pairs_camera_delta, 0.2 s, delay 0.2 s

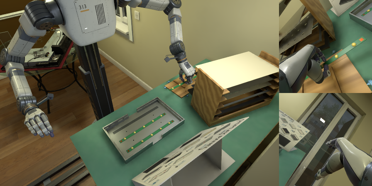R -368 165 721, 59 81 -7, 35 -34 -87, 96, tips 15 -12 123, 21 106 124, 4 106 125, -13 107 122, -28 104 102. L 286 -63 1094, 5 73 68, -62 -51 60, 3, tips 18 -33 107, 19 -58 108, 7 -45 63, -10 -42 56, -22 -42 51. Base. Camera 763, -5 -74 -68

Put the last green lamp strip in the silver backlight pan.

R: position x=+0 y=+0 z=+0 thumb thumb_x=+0 thumb_y=+0 thumb_z=+0 ring ring_x=+0 ring_y=+0 ring_z=+0 little little_x=+0 little_y=+0 little_z=+0 | L: position x=-81 y=+28 z=-30 rotation rx=+0.1 ry=+0.4 rz=+0.4 grip=-3 thumb thumb_x=+1 thumb_y=-4 thumb_z=-3 index index_x=+1 index_y=+4 index_z=-2 middle middle_x=+0 middle_y=+0 middle_z=+0 ring ring_x=-1 ring_y=-1 ring_z=-1 little little_x=+1 little_y=+1 little_z=+0 | base forward=+0 left=+0 turn_left=+0.0
